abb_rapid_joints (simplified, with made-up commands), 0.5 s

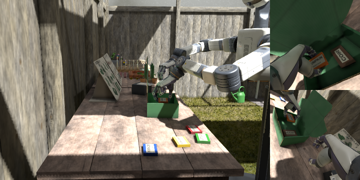R joints 80 78 -91 118 72 -30 13, 526 -263 148, 21 15 -97, 80 55 26, 47, tips 15 16 124, 24 78 125, 6 78 125, -10 40 66, -21 39 59. L joints 66 26 -77 101 36 -80 67, 578 31 86, 0 0 -100, -99 11 0, 48, tips 15 -16 124, 23 -78 125, 6 -78 126, -10 -43 56, -22 -42 51. Torso joints 660. Base. Camera 789 1378 428, -4 -98 -21, -100 4 0
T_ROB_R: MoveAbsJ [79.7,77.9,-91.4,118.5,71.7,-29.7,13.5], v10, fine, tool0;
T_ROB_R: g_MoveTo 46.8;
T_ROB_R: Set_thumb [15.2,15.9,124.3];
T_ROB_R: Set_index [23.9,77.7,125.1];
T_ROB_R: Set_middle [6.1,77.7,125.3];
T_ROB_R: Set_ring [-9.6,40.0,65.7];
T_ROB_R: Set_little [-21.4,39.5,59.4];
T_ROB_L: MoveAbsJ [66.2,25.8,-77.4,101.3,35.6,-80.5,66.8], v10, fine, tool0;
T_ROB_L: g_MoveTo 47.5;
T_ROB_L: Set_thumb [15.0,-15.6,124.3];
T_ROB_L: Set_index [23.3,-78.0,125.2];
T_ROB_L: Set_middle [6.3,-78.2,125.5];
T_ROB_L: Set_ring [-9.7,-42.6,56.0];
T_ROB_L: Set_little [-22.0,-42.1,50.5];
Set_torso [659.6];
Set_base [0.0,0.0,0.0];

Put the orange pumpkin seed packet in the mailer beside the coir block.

T_ROB_R: MoveAbsJ [79.6,77.8,-91.4,118.5,71.6,-29.6,13.5], v10, fine, tool0;
T_ROB_R: g_MoveTo 46.6;
T_ROB_R: Set_thumb [15.4,16.5,124.1];
T_ROB_R: Set_index [23.9,77.8,125.1];
T_ROB_R: Set_middle [6.2,77.0,125.4];
T_ROB_R: Set_ring [-9.7,40.0,65.8];
T_ROB_R: Set_little [-21.2,39.5,59.5];
T_ROB_L: MoveAbsJ [60.5,25.3,-80.6,96.9,29.2,-73.6,68.4], v150, fine, tool0;
T_ROB_L: g_MoveTo 32.8;
T_ROB_L: Set_thumb [15.4,-27.7,122.5];
T_ROB_L: Set_index [22.8,-72.2,124.8];
T_ROB_L: Set_middle [6.2,-72.3,124.5];
T_ROB_L: Set_ring [-9.8,-42.4,56.1];
T_ROB_L: Set_little [-21.6,-41.7,50.7];
Set_base [0.0,-0.1,0.0];
